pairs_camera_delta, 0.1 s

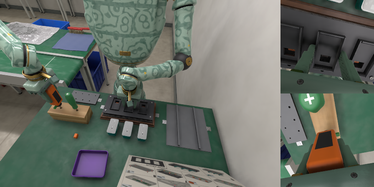R -399 11 578, -6 65 76, -13 75 -65, 42. L -58 62 690, -6 63 77, -99 -15 5, 48. Base. Camera 636, 5 -64 -76

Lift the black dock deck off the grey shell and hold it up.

R: position x=-1 y=+0 z=+0 rotation rx=+0.1 ry=+0.0 rz=+0.0 grip=+33 | L: position x=+0 y=+0 z=+0 rotation rx=-0.1 ry=+0.1 rz=+0.0 grip=-10 | base forward=+0 left=+0 turn_left=+0.0
